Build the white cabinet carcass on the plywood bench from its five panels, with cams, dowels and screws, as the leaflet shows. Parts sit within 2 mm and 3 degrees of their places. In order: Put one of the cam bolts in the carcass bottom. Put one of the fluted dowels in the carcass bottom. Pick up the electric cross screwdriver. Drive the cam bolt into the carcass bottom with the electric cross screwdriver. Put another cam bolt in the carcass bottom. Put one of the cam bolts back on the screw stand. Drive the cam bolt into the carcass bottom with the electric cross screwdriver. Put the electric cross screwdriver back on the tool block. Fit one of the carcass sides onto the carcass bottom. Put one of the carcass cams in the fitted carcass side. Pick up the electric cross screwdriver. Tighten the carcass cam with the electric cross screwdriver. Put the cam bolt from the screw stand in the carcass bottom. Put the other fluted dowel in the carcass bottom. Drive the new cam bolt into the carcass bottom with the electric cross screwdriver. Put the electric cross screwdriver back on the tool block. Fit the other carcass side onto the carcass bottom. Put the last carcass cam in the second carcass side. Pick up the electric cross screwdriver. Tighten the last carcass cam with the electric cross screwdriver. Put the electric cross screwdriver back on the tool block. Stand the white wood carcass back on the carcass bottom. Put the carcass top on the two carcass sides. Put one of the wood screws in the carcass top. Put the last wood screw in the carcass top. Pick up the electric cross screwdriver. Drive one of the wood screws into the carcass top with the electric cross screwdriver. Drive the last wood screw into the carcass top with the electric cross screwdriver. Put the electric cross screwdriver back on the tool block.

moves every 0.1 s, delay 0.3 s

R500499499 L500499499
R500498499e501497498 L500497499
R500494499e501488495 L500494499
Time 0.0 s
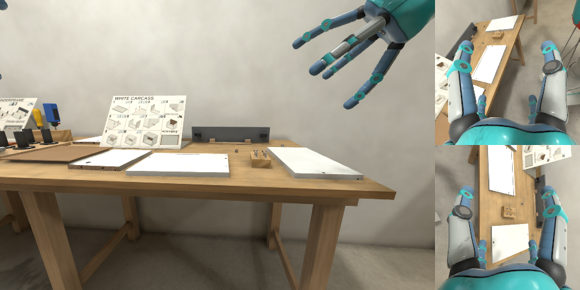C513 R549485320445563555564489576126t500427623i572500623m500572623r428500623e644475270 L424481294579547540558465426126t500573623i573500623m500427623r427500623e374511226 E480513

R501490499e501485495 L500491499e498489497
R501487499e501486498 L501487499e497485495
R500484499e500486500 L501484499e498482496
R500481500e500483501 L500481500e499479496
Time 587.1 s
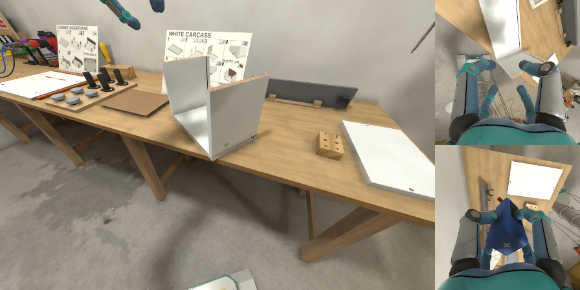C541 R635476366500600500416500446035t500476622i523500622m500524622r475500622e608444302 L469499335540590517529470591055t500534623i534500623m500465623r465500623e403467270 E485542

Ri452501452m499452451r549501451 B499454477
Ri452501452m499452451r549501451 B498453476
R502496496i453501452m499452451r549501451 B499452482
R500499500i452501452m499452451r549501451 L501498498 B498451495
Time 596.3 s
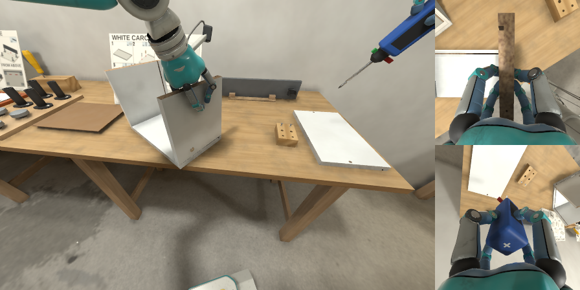C541 R603503343466590528420456542035t500476622i523500622m500524622r475500622e642444260 L491540333528590534595469503018t500515622i517500623m500483622r484500622e417485274 E485542

R467529476493526526500i453502454m498452450r549502450
R469527477493524525500i453502454m498452450r549502450
R479518485495516518500i453502454m498452450r549502450
R490508494498507508500i453502454m498452450r549502450
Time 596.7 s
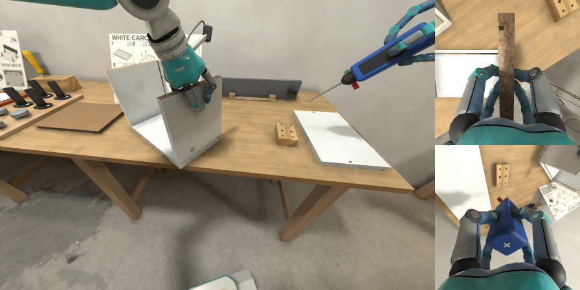C541 R588516331451577540465440572035t500476622i523500622m500524622r475500622e643440253 L491540333528590534595469503018t500515622i517500623m500483622r484500622e417485274 E485542

R494503498499503504500i453502454m498452450r549502450
R495503498498502504500i453502454m498452450r549502450
R495503498499502504500i453502454m498452450r549502450
R495503498499503504500i453502454m498452450r549502450
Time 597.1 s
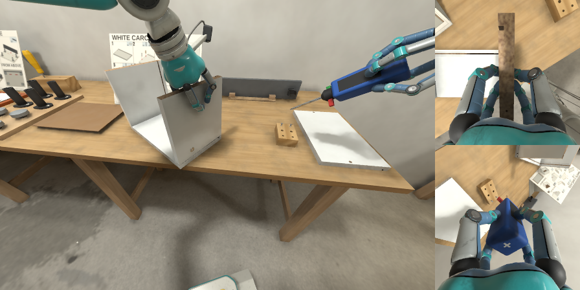C541 R579524324443567548500442581035t500476622i523500622m500524622r475500622e643442254 L491540333528590534595469503018t500515622i517500623m500483622r484500622e417485274 E485542

R495503498499503504500i453502454m498452450r549502450
R495503498499503504500i453502454m498452450r549502450e504507499
R495503497499503505500i453502454m498452450r549502450e503509498
R494502497499503505500i453502454m498452450r549502450e503509498
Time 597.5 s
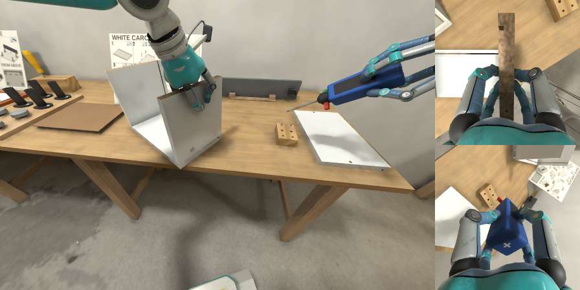C541 R577526323442565549506444582035t500476622i523500622m500524622r475500622e644444255 L491540333528590534595469503018t500515622i517500623m500483622r484500622e417485274 E485542

R493503496498503505500i453502454m498452449r549502449e502509500
R493504496498503505500i453502454m498452449r549502449e501507501
R495504497498503504500i453502454m498452450r549502450e500503503
R495503497499503504500i453502454m498452450r549502450
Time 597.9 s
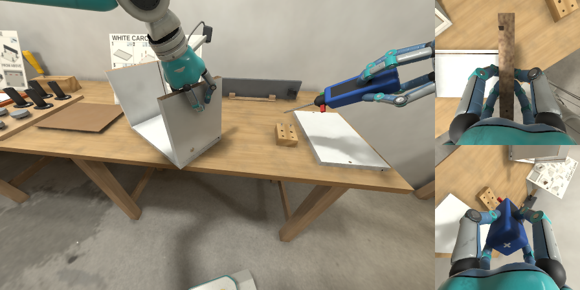C541 R575528322440562551513445583035t500476622i523500622m500524622r475500622e645447255 L491541333528590534595469503018t500515622i517500623m500483622r484500622e417485274 E485542

R491505495498504507500i453502454m498452450r549502450
R482512488495508515500i453502454m498452450r549502450
R475519482492512521500i453502454m498452449r549502449
R471524479489514526500i453502454m498452449r549502449
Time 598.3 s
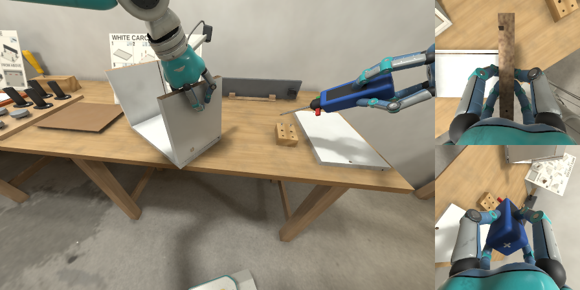C541 R573530320439560552520449583035t500476622i523500622m500524622r475500622e645449256 L491540333528590534595469503018t500515622i517500623m500483622r484500622e417485274 E485542

R467527477487515530500i453502454m498452449r549502449
R466528476487514531500i453502454m498452450r549502450
R466529475486513532500i453502454m498452450r549502450
R467528475486511532500i453502454m498452450r549502450e481575517
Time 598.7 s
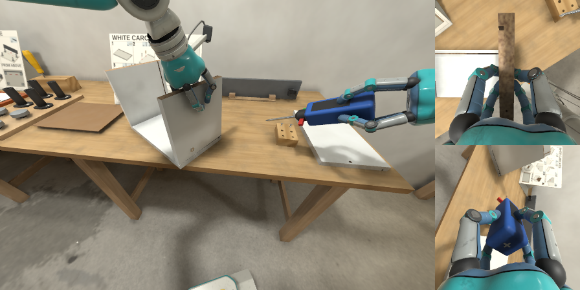C541 R563538313432548556546468583035t500476622i523500622m500524622r475500622e638451275 L491540333528590534595469502018t500515622i517500623m500483622r484500622e417485274 E485542

R467528475485509532500i453502454m498452450r549502450e489576497
R468529476485507532500i453502454m498452450r549502450e485573490
R468529476485505532500i453502454m498452449r549502450e475569490
R467529480486503529500i453502454m498452449r549502450e470561489
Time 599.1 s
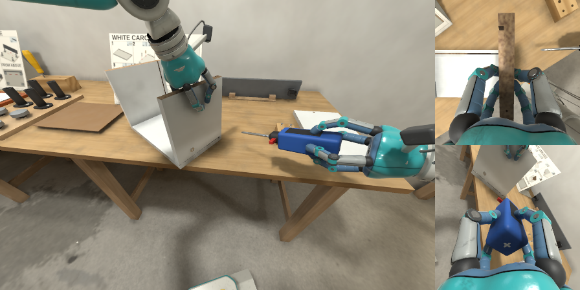C541 R548550301426528561566514574035t500476622i523500622m500524622r475500622e627479292 L491540333528590534595469503018t500515622i517500623m500483622r484500622e417485273 E485542

R469530487488502524500i453502454m498452449r549502449e469552488
R476526495492501516500i453502454m498452450r549502450e473537491
R484520502496500508500i453502454m498452450r549502450
R492511505i453502454m498452450r549502450
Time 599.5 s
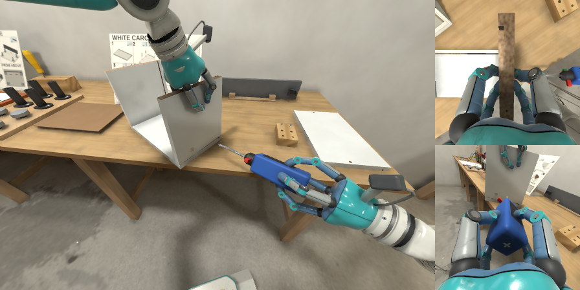C541 R534563291423507564555559560035t500476622i523500622m500524622r475500622e617509288 L491540333528590534595469502018t500515622i517500623m500483622r484500622e417485274 E485542

R497505503i453502454m498452450r549502450
Ri453502454m498452450r549502450
Ri453502454m498452450r549502450
Ri453502454m498452450r549502450
